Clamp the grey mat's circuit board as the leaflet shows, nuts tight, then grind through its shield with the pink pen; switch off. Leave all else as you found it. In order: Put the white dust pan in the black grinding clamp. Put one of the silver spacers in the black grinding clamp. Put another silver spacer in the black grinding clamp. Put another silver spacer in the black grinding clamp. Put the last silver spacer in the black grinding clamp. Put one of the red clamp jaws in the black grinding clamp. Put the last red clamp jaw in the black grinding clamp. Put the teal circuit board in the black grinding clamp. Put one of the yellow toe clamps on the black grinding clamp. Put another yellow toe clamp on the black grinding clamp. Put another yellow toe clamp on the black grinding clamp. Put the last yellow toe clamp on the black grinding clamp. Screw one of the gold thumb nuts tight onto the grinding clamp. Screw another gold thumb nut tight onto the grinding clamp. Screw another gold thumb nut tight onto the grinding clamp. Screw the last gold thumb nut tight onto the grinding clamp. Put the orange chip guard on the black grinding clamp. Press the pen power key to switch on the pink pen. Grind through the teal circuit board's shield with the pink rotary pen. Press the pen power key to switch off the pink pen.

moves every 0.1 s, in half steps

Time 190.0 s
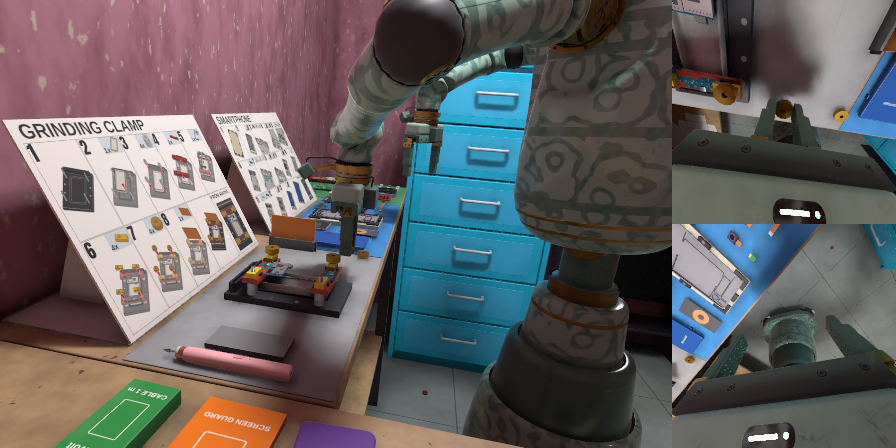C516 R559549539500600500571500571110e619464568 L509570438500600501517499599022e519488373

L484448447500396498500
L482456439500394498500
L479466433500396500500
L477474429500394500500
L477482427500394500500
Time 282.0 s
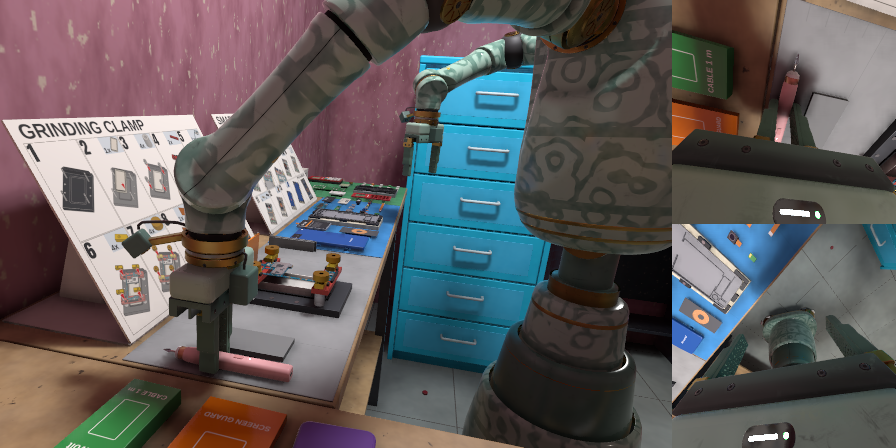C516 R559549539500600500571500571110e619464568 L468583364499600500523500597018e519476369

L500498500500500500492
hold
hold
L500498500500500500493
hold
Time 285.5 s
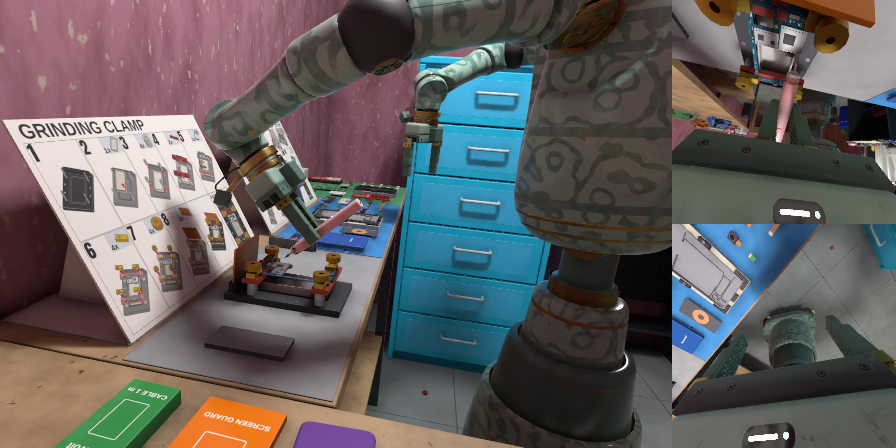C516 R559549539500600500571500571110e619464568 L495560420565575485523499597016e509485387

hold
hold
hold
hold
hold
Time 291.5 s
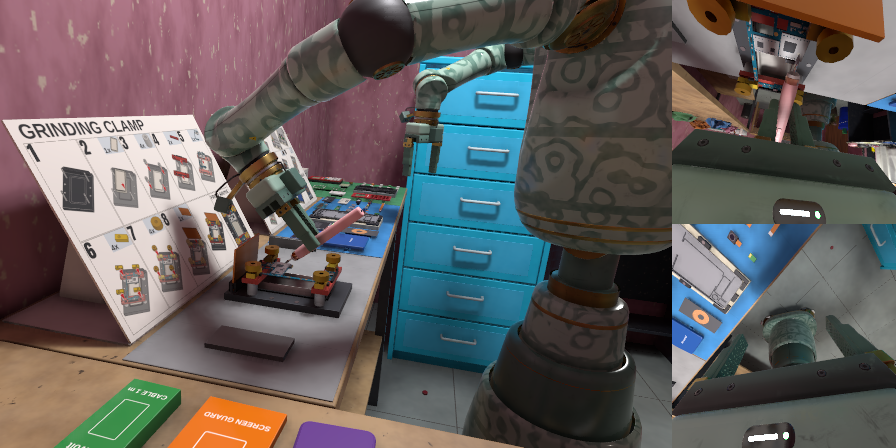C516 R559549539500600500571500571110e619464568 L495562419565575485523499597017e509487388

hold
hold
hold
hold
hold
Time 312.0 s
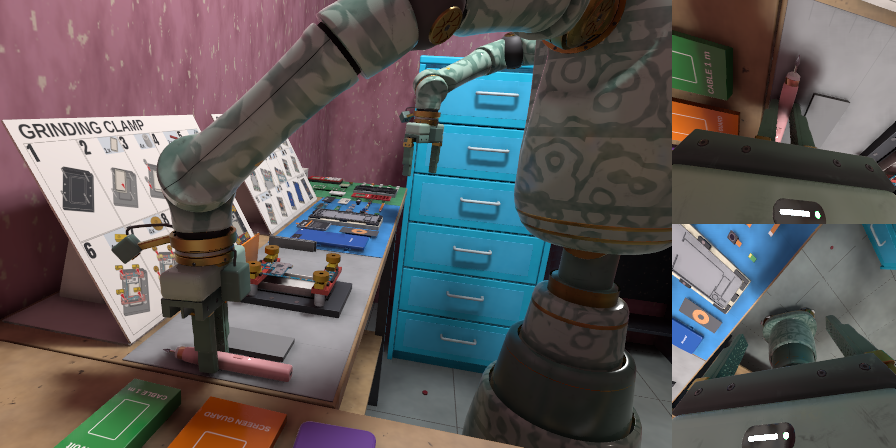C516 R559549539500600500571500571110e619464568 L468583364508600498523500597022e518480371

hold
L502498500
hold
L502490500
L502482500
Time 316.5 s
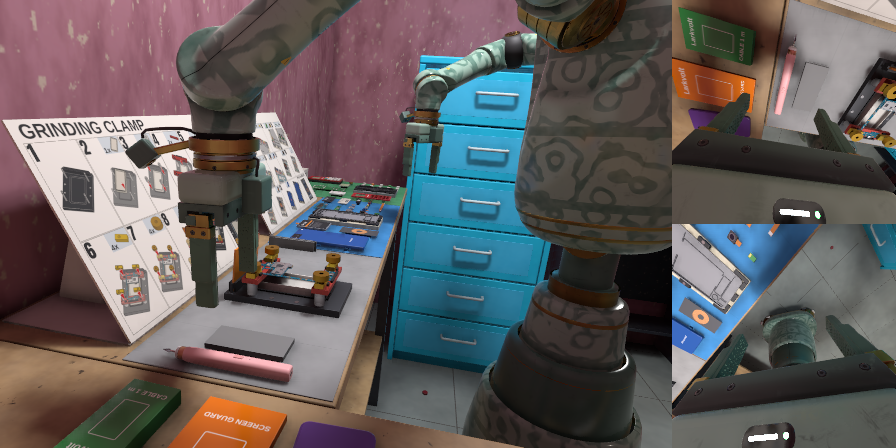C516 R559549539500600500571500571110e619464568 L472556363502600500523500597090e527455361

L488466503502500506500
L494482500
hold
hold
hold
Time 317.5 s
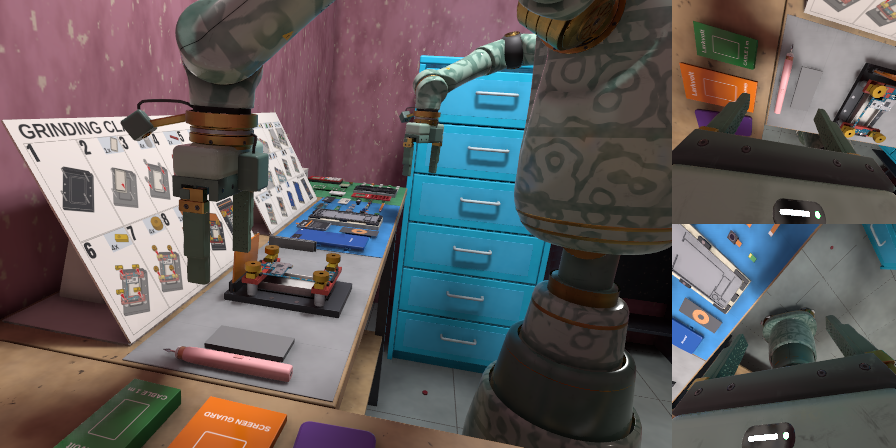C516 R559549539500600500571500571110e619464568 L470551363500600501523499597090e528452360

hold
hold
hold
hold
hold
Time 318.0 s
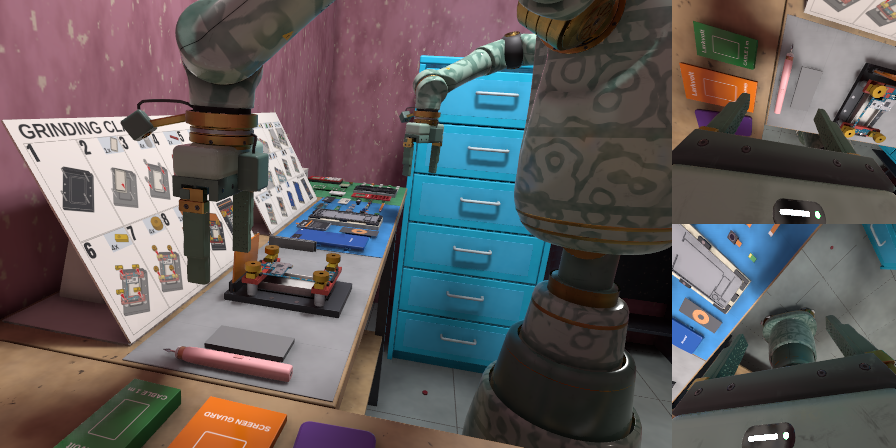C516 R559549539500600500571500571110e619464568 L470551363500600501523499597090e528452360

done
